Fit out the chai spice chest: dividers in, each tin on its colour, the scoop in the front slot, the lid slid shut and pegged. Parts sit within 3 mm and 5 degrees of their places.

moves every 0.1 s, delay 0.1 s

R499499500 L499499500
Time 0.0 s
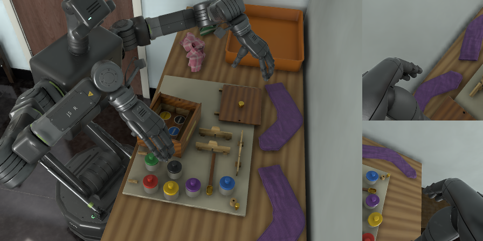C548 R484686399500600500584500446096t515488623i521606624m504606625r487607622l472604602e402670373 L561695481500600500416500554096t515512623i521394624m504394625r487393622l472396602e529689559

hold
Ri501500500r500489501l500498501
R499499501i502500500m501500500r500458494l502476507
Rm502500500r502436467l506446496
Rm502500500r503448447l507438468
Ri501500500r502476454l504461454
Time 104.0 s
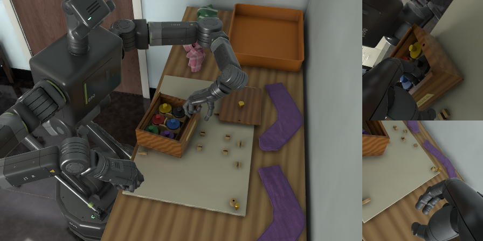C548 R462725391500600500598500522022t515529625i524565625m506565625r490540566l479539559e363687372 L520745477491597478593500463045t515483624i524423625m506424625r490459565l478461559e531704549

L497502502
L497500502
L497499502
hold
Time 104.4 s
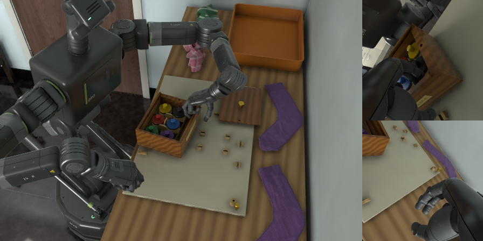C548 R462725391500600500598500522022t515529625i524565625m506565625r490540566l479539559e363687372 L519747477491597478593500463045t515483624i524423625m506424625r490459565l478461559e531704549

hold
L500498500
L501496500
L501492500
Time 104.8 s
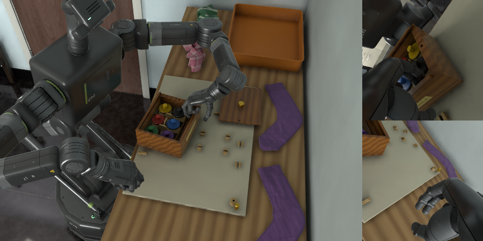C548 R462725391500600500598500522022t515529625i524565625m506565625r490540566l479539559e363687372 L519746477491597478593500463045t515483624i524423625m506424625r490459565l478461559e531704549

L501489501
L500492501
hold
hold
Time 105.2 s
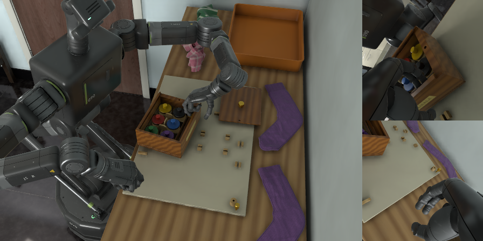C548 R462725391500600500598500522022t515529625i524565625m506565625r490540566l479539559e363687372 L519743477491597478593500463045t515483624i524423625m506424625r490459565l478461559e531703549

L499494501t500498500i500502500m500502500
L497488502t500495500i500504500m500504500
L496481502i500504500
L497479502500499500500t501497500i500501500m500501500
L498484502500492500500t501493499i500503500m500503500r500500498l501500499e499491506
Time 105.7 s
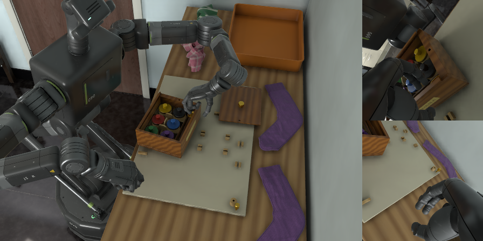C548 R462725391500600500598500522022t515529625i524565625m506565625r490540566l479539559e363687372 L518739477491597478593500463038t515480624i524427625m506427625r490459565l478461559e531702549

L499491502501485501500t501500500i500499500m500500501r500500501l501500500e498494514
L500495502501481501500t500496500i500503500m500502500r500501500
L501496502501479501500t499502501i500500501m500500501r500500501l500500501
L501496502500479501500i500501500
